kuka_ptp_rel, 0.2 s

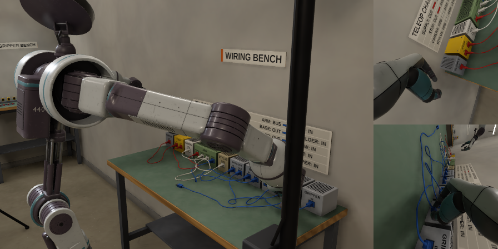R joints 85 64 -114 74 0 30 14, 747 -478 52, 72 1 -70, 1 100 2, 2, tips 22 43 153, 24 74 155, 9 56 78. L joints 83 71 -85 84 80 -37 -26, 757 581 203, 21 32 -92, -83 56 0, 14, tips 21 -34 153, 23 -83 155, 9 -54 93. Torso joints 559. Base. Camera -370 -1276 739, 58 77 -27, 80 -60 -2

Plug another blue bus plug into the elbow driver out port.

R: PTP_REL {A1 -0.02, A2 -0.03, A3 0.03, A4 -0.20, A5 0.01, A6 0.17, A7 0.00}
R: GRIP(0.4)
R: SET_thumb({thumb_x 0.5, thumb_y 2.8, thumb_z -0.9})
R: SET_index({index_x 0.0, index_y -1.9, index_z -0.9})
R: SET_middle({middle_x 0.0, middle_y 0.0, middle_z 1.1})
L: PTP_REL {A1 0.02, A2 0.02, A3 0.00, A4 0.07, A5 -0.07, A6 -0.02, A7 0.08}
L: GRIP(14.1)
